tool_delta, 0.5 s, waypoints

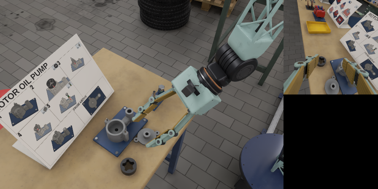R 18 689 418, -71 66 -24, -45 -18 87, 85. Camera 862, 0 77 63, 100 0 0

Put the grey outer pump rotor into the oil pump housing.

R480454580490515533500
